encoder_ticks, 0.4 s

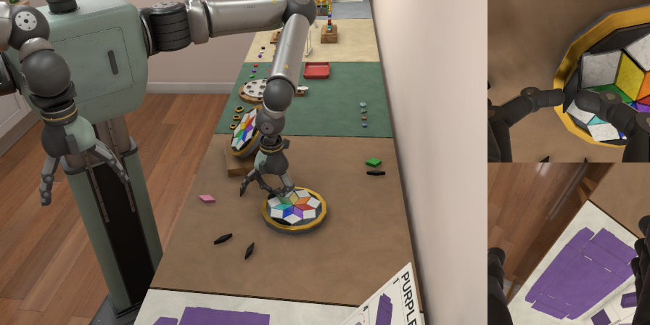R joints 135 29 -110 127 -68 33 97, 398 -103 328, 0 0 -100, 0 100 0, 126, tips 0 -75 145, 23 74 147, 0 74 147, -23 74 147. L joints 92 78 -122 128 -66 -17 -19, 327 368 37, -1 -1 -100, 90 43 -1, 8, tips 0 15 129, 23 -90 139, 0 -11 131, -23 -87 141. Torso joints 814. Base. Camera 1191 -153 851, -73 37 -57, 50 86 -8
3586,2378,792,3490,1270,2422,3152,126,0,-75,145,23,74,147,0,74,147,-23,74,147,3100,2935,661,3500,1300,1860,1834,8,0,15,129,23,-90,139,0,-11,131,-23,-87,141,814,0,0,2048

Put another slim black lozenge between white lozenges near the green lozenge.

3586,2378,792,3490,1270,2422,3152,126,0,-75,145,23,74,147,0,74,147,-23,74,147,3089,2929,658,3489,1313,1856,1827,0,0,12,128,23,-87,141,0,-6,128,-23,-87,140,814,0,0,2048
